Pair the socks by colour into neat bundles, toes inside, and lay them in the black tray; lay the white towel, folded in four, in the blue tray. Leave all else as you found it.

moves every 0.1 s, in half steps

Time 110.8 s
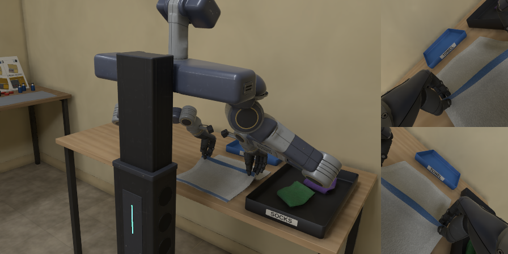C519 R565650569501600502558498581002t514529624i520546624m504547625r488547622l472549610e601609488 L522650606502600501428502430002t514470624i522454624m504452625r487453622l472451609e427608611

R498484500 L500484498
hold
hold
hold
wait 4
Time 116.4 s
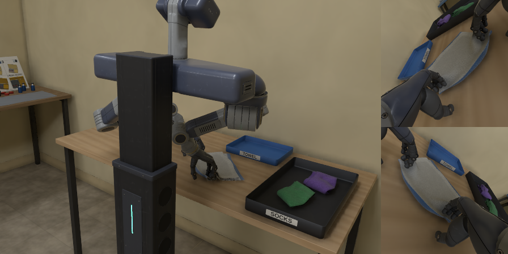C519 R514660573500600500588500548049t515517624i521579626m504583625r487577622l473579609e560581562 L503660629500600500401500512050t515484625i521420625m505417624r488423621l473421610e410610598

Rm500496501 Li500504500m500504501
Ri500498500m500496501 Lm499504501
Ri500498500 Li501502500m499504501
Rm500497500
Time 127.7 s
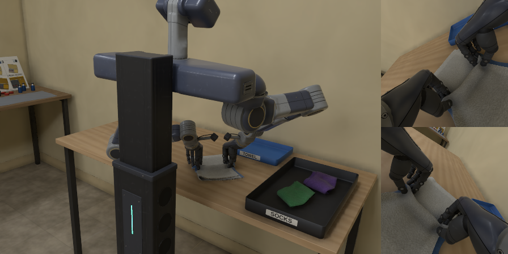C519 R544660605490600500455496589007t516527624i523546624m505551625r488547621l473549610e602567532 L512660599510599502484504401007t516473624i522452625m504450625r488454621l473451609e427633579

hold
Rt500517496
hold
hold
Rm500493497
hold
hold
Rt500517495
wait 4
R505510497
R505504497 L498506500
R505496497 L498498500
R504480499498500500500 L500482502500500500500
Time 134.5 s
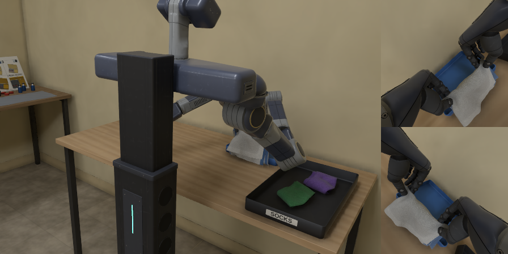C519 R588632625491599506537498593005t513528624i523546624m504550625r488547622l473549610e587614526 L562631644508599493422502437004t519471624i522452625m504452625r488454621l473451609e467612612

R542534555507500497500 L540540559507500493500
R541536553509500496500e498484522 L538542556507498493500
R537538552511502496500 L534542556507498493500
R537536550513502494500 L532542553508498491500
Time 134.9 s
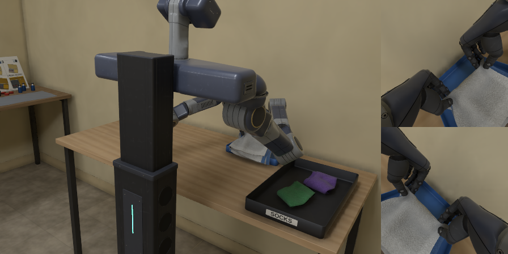C519 R596639636493599510537493593005t513528624i523546624m504550625r488547622l473549610e586611531 L570639655512599496422507437004t519471624i522451625m504452625r488454621l473451609e474610612

R536536548513500494500 L531542551510498490500
R532536543513502494500 L530542547510498490500
R529536540511502494500 L527542542510498492500
R526534536511500496500 L521540537507498493500
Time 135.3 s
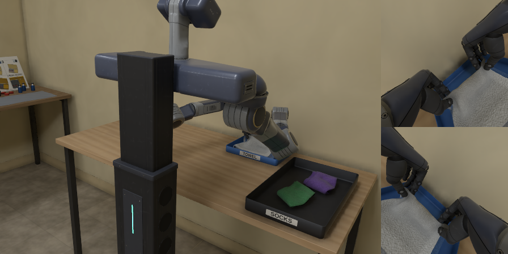C519 R605649648497598519538484591005t513528624i523546624m504550625r488547622l473549610e583608537 L579648667520598502424517438004t519470624i522451625m504451625r488454621l473451609e481607611

R521530529509500498500 L516538532507498493500
R516528521507502497500 L512534523
R511524516505502497500 L509526516505498497500
R508516510 L506518511
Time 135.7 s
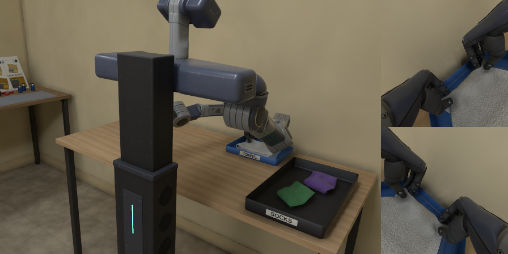C519 R609655654498597523538479590005t513528624i523546624m504550626r488547622l473549610e579604543 L583655673523597505425522437004t519470624i522451625m504451626r488454621l473451609e487605610

R503510505502500498500m500494497 L501516506r500499500
R502506500t503510498i498499499m500501499r499506501l499505500 L500510502t498490497i499504498m500499499r499493501l498494501
Rt502500500i499513502m500514501r499515501l497519501 Lt497501499i499488501m500485501r499483502l498485501
Rt502493501i500525502m500520501r499523500l499521500 Lt496509500i500479500m500480501r500480501l499478500
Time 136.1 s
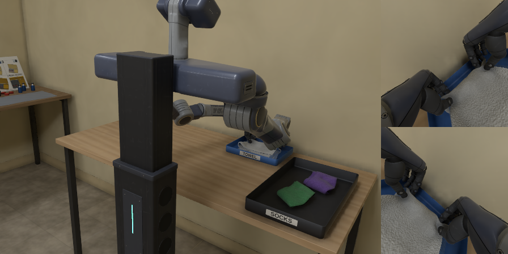C519 R610656655499597524538478590008t514530623i522550625m504555626r487553622l472555610e578603545 L584656675524597506425522437007t519469624i522446626m504446626r488447621l471445610e490603609

Rt501490501i499523500m500515499r500518500l499519500 Lt496512501i499481499m500484499r500479500l501481499
Rt501489501i498518499m500512499r501509499l502511499 Lt497513501i499485499m500488499r500488499l501490499
Rt500490501i498507499r501506499l501507499 Lt497512501i499494500m500494499r500493500l501493499
Rt500491501i499502500 Lt497511501m500497500
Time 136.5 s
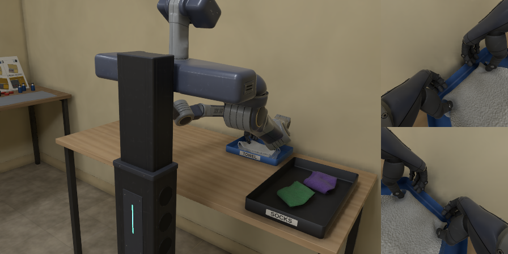C519 R610656656499597525538478590036t516523624i521575625m504573626r487570622l472574610e578603545 L584656675524597506425522437035t516477624i521426625m504427626r488427621l472427609e490603609

Rt499492500i500499500m500501500 Ll501497500
Rt499493500 Lt497508501
Lt498507500
hold
Rt498496501
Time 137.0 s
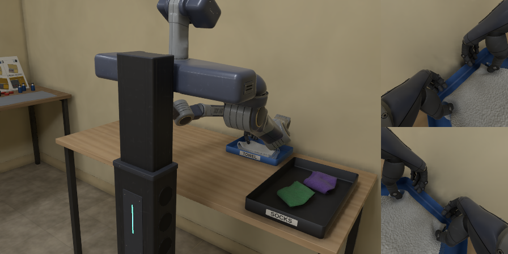C519 R610656656499597525538478590040t516519624i521574625m504574626r487574621l472576609e578603545 L584656675524597506425523437040t515481624i521426626m504427625r488426622l473424609e490603609

L493504495t498505501
R497502493
Rt497497501 Lt498504501
R497504493t497497500
Rt497497500 Lt498504500
Rt497497500
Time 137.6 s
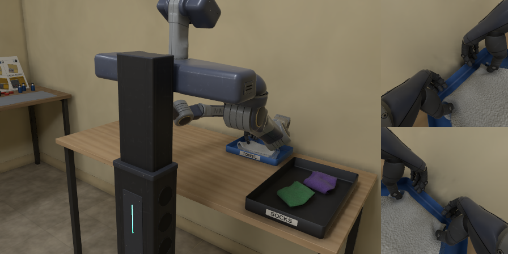C519 R610656655499597525538478590039t515519625i521574625m504574626r487574621l472576609e578603545 L584656674524597506425522437039t515481624i521426626m504427625r488426622l473424609e490603609

Rt497498500 Lt497503500
R499502494 L494504497
R497494493500500500500 L494494497
R498482491502500498500 L493482495502500498500
R496462491504500499500t498498500 L491464492503500496500t498503500
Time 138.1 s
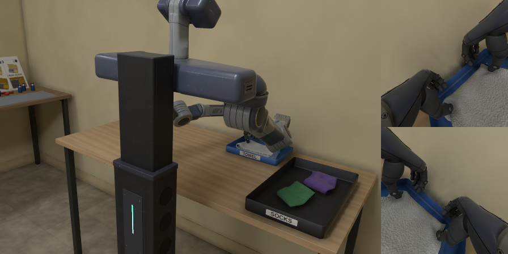C519 R610654655499597525538477590040t513518624i521574625m504574626r487574621l472576609e579604543 L584654674524597507426523437041t513482625i521426626m504427625r488426622l473424609e488604610

R494442491504500499500t499499500 L491444492503500496500e471500515
R491432482505500497500t501501500 L486432487503500496500t501499500
R491434472t502502500e526506470 L477432481505500497500t502497500
R491440453500502498500 L463440472502498500500
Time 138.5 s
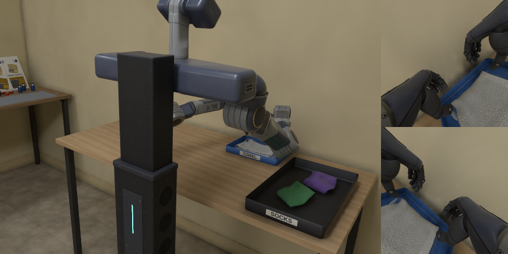C519 R609640651501596528538474589040t514519625i521574625m504574626r487574621l472576609e584607537 L580640671527596510426527438040t514482625i521426626m504427625r488426622l473424609e480606613

R488446437496502497500t501502500 L450446466501498504500t501497500
R487450420494502497500 L437450459501498506500
R487452412492502498500 L430452454501498506500
R485454409492502498500 L426454453500498508500
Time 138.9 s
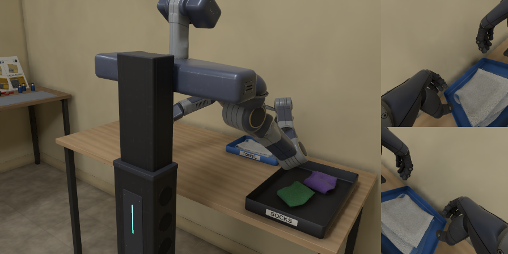C519 R606629633504597524539476589038t515520625i521574625m504574626r487574621l472576609e588613525 L566629663523597511427524436038t515480625i521426626m504427625r488426622l473424609e468612613

R485456409492502498500 L428456453498498510500
R487456410492502498500e515510456 L428456453498498510500e459506502
R487456412490500498500 L430456454500498508500e459502502
R488458416490500498500 L433458456500500508500
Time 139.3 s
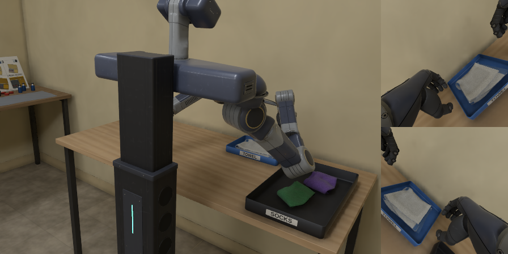C519 R603620614506598519540480589038t515520625i521574625m504574626r487574621l472576609e591616515 L551620653517598512427521435038t515480625i521426626m504427625r488426622l473424609e458614612

R488464424492502498500 L439464460498500508500
R491472443494502499500 L455472471499500506500
R495482464496500499500 L471482482499500504500
R497490483 L485492491
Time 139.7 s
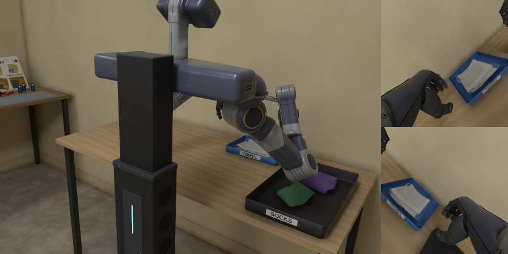C519 R602615603507598516541482589038t515520625i521574625m504574626r487574621l472576609e592617510 L542615648514598512426518435038t515480625i521426626m504427625r488426622l473424609e453615612

hold
hold
L500498498
hold
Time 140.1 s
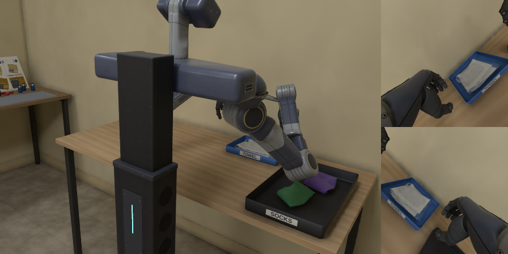C519 R602615603507598516541483590038t515520625i521574625m504574626r487574621l472576609e592617510 L542615648513598512426518435038t515480625i521426626m504427625r488426622l473424609e453615612

hold
hold
hold
hold
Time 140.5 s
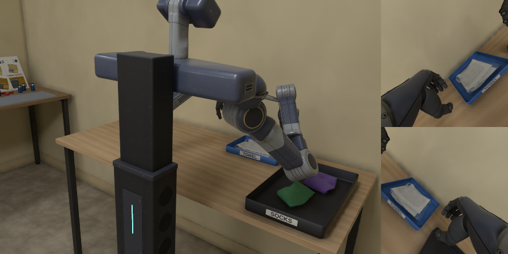C519 R602615603507598516541483590038t515520625i521574625m504574626r487574621l472576609e592617510 L542615648513598512426518435038t515480625i521426626m504427625r488426622l473424609e453615612

hold
hold
hold
hold
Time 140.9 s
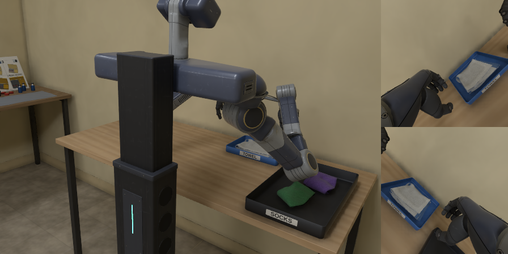C519 R602615603507598516541483590038t515520625i521574625m504574626r487574621l472576609e592617510 L542615648513598512426518435038t515480625i521426626m504427625r488426622l473424609e453615612

done
